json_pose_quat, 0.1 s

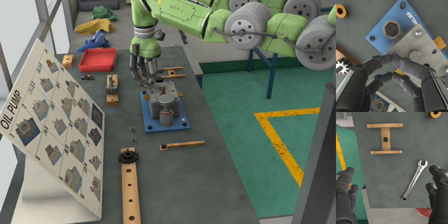R 445 -432 110, 0 0 -100, 100 1 0, 126, tips 18 -74 147, 18 74 146, -18 74 147, -18 -75 147. L 535 -150 92, 0 0 -100, -71 70 -1, 0, tips 18 7 145, 18 -6 146, -18 -5 146, -18 6 145. Base. Camera 584 834 606, -10 -84 -54, -99 12 -2
{"right": {"position": [0.445, -0.432, 0.110], "rotation": [0.001, -0.704, -0.710, 0.001], "gripper": 0.126, "thumb": [0.018, -0.074, 0.147], "index": [0.018, 0.074, 0.146], "middle": [-0.018, 0.074, 0.147], "ring": [-0.018, -0.075, 0.147]}, "left": {"position": [0.535, -0.150, 0.092], "rotation": [0.001, -0.385, 0.923, -0.003], "gripper": 0.000, "thumb": [0.018, 0.007, 0.145], "index": [0.018, -0.006, 0.146], "middle": [-0.018, -0.005, 0.146], "ring": [-0.018, 0.006, 0.145]}, "base": [0.000, 0.000, 0.000]}

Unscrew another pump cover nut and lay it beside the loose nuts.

{"right": {"position": [0.445, -0.433, 0.111], "thumb": [0.018, -0.074, 0.146], "index": [0.018, 0.074, 0.147], "ring": [-0.018, -0.074, 0.147]}, "left": {"position": [0.529, -0.147, 0.091], "rotation": [0.001, -0.516, 0.856, -0.002], "thumb": [0.018, -0.001, 0.141], "index": [0.018, 0.009, 0.138], "middle": [-0.018, 0.009, 0.139], "ring": [-0.018, -0.008, 0.138]}}
